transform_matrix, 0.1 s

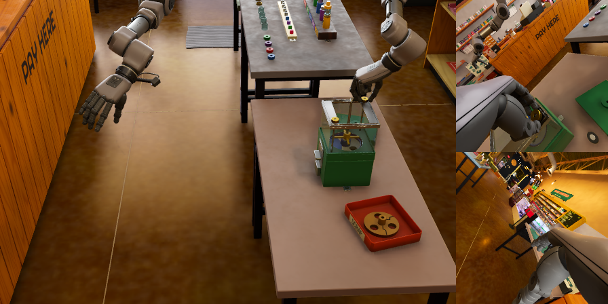R 685 -275 285, 31 -29 -90, 92 -15 37, 96, tips 15 -12 123, 26 105 124, 5 106 125, -16 106 122, -40 102 103. L 331 449 255, -1 0 -100, 0 100 0, 18, tips 13 -29 124, 22 -64 126, 5 -60 125, -12 -42 56, -28 -40 51. Base. Camera 1971 382 1179, -79 -18 -58, -22 98 -1
right matrix: 0.240 0.919 0.313 0.685 0.945 -0.147 -0.294 -0.275 -0.224 0.367 -0.903 0.285; gripper: 0.096; thumb: 0.015 -0.012 0.123; index: 0.026 0.105 0.124; middle: 0.005 0.106 0.125; ring: -0.016 0.106 0.122; little: -0.040 0.102 0.103
left matrix: -1.000 -0.001 -0.007 0.331 -0.001 1.000 -0.004 0.449 0.007 -0.004 -1.000 0.255; gripper: 0.018; thumb: 0.013 -0.029 0.124; index: 0.022 -0.064 0.126; middle: 0.005 -0.060 0.125; ring: -0.012 -0.042 0.056; little: -0.028 -0.040 0.051
base: 0.000 0.000 0.000

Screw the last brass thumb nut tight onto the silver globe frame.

right matrix: 0.240 0.919 0.313 0.685 0.945 -0.147 -0.293 -0.275 -0.223 0.366 -0.903 0.285
left matrix: -1.000 -0.003 -0.010 0.329 -0.003 1.000 0.000 0.450 0.010 0.000 -1.000 0.255; gripper: 0.023; thumb: 0.013 -0.026 0.123; index: 0.022 -0.068 0.126; middle: 0.005 -0.063 0.124; little: -0.027 -0.040 0.051
